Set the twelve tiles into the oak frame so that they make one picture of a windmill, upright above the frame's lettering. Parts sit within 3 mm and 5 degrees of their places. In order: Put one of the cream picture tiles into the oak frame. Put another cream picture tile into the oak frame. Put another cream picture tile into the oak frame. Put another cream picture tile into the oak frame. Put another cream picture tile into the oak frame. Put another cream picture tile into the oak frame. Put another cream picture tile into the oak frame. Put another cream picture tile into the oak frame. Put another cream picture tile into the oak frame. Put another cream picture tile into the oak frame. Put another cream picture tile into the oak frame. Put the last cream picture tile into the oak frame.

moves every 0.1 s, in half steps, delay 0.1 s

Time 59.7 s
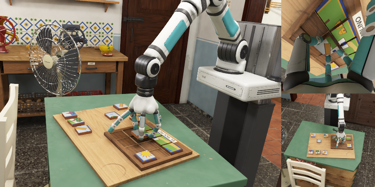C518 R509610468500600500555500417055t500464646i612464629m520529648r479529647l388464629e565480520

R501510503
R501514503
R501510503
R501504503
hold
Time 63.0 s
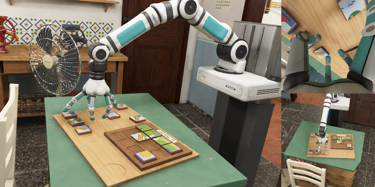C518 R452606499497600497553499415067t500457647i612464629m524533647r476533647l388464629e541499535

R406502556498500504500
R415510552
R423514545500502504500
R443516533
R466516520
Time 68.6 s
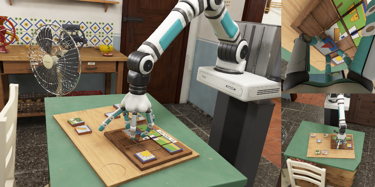C518 R507606456498600499555500416056t500462648i612464629m520528648r479528648l388464629e566484516

R595508433501498498500t500508497m497491498r502491498
R577512446t500512496m499493496r503494496
R549514468499500497500
R526510485499500497500
R510504494
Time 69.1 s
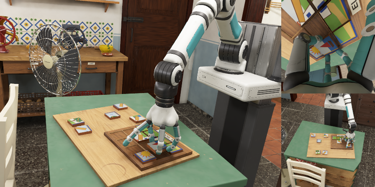C518 R525610443500600500555500417055t500462647i612464629m520527647r479527647l388464629e573485509

R504500500
hold
R501498503
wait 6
R502500501
R502504501500498500500
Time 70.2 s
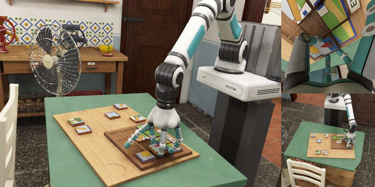C518 R525610443500600500555500417055t500462647i612464629m520527647r479527647l388464629e573485508

R504510502
R504512502
R501508503
R499502502
R501500503
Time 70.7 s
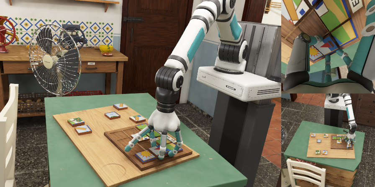C518 R525613443500600500556500417055t500462647i612464629m520527647r479527647l388464629e572487507

hold
hold
hold
Rt500489500m506509500r494509500
Rt500484499r494509499
Rt500481498m506508499r494508499
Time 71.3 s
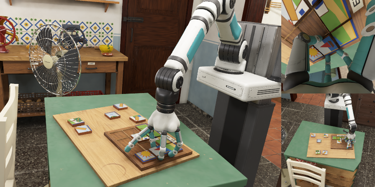C518 R525613443500600500556500417068t500454647i612464629m524532647r476532646l388464629e572487507

Rt500496499m502503499r498504500
Rt500507500m499499500r501499501
Rt500511501r502498501
Rm498498500
Rt500504500
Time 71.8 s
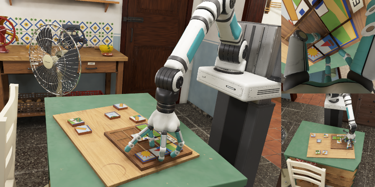C518 R525613443500600500556500417069t500456647i612464629m524533647r475533647l388464629e572487507

Rt500502500
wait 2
R501484503
R498472504
R489470508
R475476516
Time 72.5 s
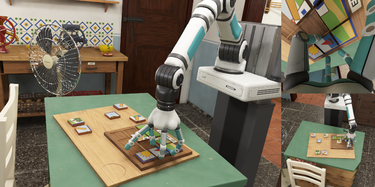C518 R524609443500600500556500417068t500457647i612464629m524533647r475533647l388464629e572485509

R448480529
R424486540500502500500
R405492549
R396496553500502500500
R395498555499504502500
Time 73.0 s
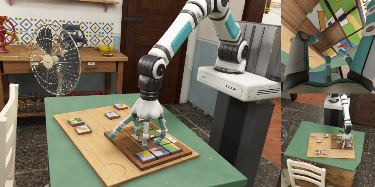C518 R505606452500600500555500417068t500457647i612464629m524533647r476533647l388464629e563488514

R395498555
R395498555500502500500
R395498555500502500500
R395500555499502502500
R395502555499502502500
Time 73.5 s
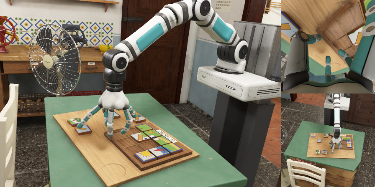C518 R473606468500600500553500415068t500457647i612464629m524533647r476533647l388464629e549499521

R402510551499504502500
R412516545
R439518533
R466516520
R486510509
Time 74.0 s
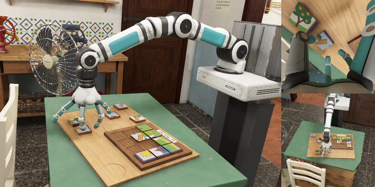C518 R453610478500600499551499414068t500457647i612464629m524533647r476533647l388464629e538517525

R495504504
hold
hold
hold
R501504503
R501510503
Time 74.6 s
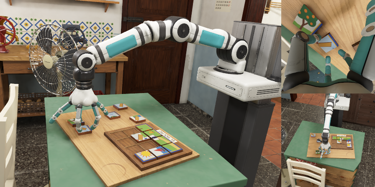C518 R452611479500600499552500414068t500457647i612464629m524533647r476533647l388464629e538518525

R503516504
R504516502
R502514501
R501508503
hold
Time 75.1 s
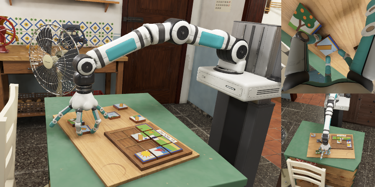C518 R452616479500600500552500414068t500457647i612464629m524533647r476533647l388464629e537521524

hold
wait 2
Rt500508500m496495500r504495500
hold
hold
Rt500504500m498497500r502497500
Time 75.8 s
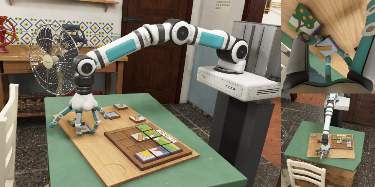C518 R452616479500600499552500414057t500463647i612464629m521530647r479530647l388464629e537520525

Rt500506499m497495499r503495499
Rt500509499m496493499r505494499
Rt500510498m496492499r506492498
Rt500512497m495491498r506491497
Rt500513495m495490496r506490495
Rt500514493m495489495r505490495
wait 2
R501480503500500500500
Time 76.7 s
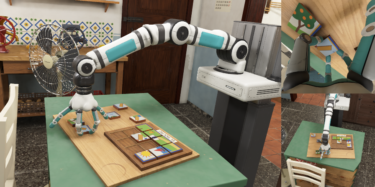C518 R452616479500600500552500414055t500464646i612464629m521529647r480529646l388464629e537521524

R502464501500502500500
R507458499500512500500
R514462499500524500500
R524468493500546500500
R536476488500570500500
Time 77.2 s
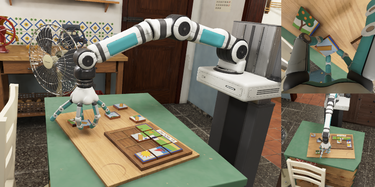C518 R454607478500600500533500406055t500464646i612464629m521529647r480529646l388464629e540512525

R544486485501586498500
R547492485501594498500
R548496483500596500500
R548498483500594500500
R547498485500594500500
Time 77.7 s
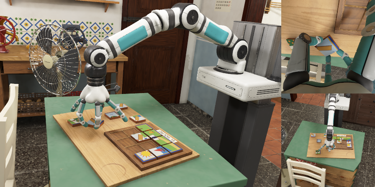C518 R466606473500600500457500410055t500464646i612464629m521529647r480529646l388464629e546501522

R545498484500594500500
R545496484498594499500
R547498485498594499500
R547496485501594498500
R545496484501592498500
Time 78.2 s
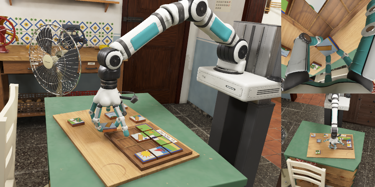C518 R479606468500600500402500478055t500464646i612464629m521529647r480529646l388464629e552494520

R545498484500592500500
R546500486500594500500
R546504486500592500500
R544508485500588500500
R534512487498570499500
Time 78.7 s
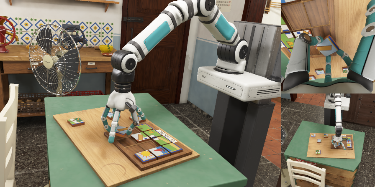C518 R491607463500600500421500561055t500464646i612464629m521529647r480529646l388464629e558489518

R522512494498544499500
R512510499500524500500
R506504501500510500500
R504500502
R501498503500500500500
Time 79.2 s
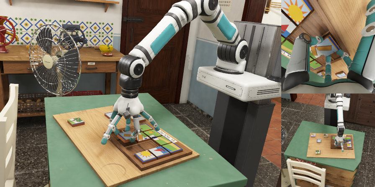C518 R495610461500600500444500583055t500464646i612464629m521529647r480529646l388464629e559489517

hold
hold
R501502503500502500500
R501506503
R501510503
R501512503
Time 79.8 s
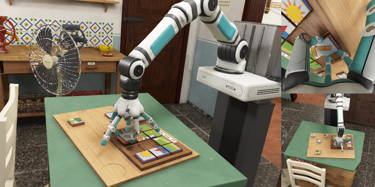C518 R495612461500600500445500583055t500464646i612464629m521529647r480529646l388464629e558490516

R501508503
R501502503
hold
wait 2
Rt500490500m504506500r496506500
Rt500484499m506509500r494509500
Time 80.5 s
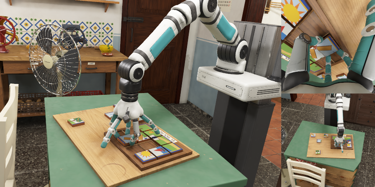C518 R495613461500600500445500583060t500460646i612464629m522530647r479531646l388464629e558491516

Rt500481499m507509500r493509500
Rt500493500m503504500r497504500
Rt500505501m499499500r501498500
Rt500510501m497497500r502496500
Rm498497500
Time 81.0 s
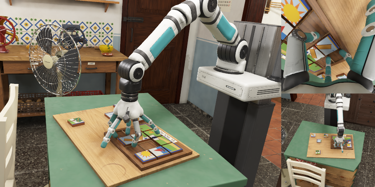C518 R495613461500600500445500583070t500455647i612464629m525535647r476534646l388464629e558491516

hold
hold
hold
R501484503
R500472504
R498470512
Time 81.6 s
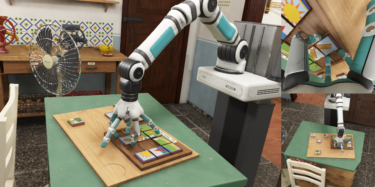C518 R495610461500600500445500583068t500457647i612464629m524534647r476533646l388464629e559490517

R492478527
R483482552
R476486578500498500500
R471490596
R467496603
